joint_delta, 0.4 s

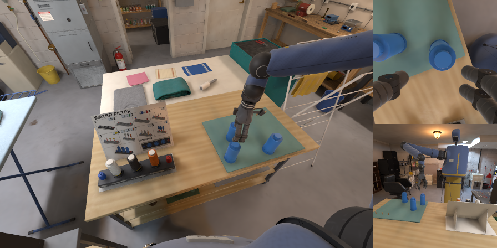R joints 112 57 -128 124 -68 -1 -9, 598 -359 250, 0 1 -100, -95 30 0, 76, tips 0 -50 177, 15 48 178, -15 48 178. Torso joints 905. Head -9 48. Camera 134 -21 879, 66 -10 -74, -16 -99 0

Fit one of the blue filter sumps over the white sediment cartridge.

R533585468456476509238501t500500500i500501500m500500500 E500500
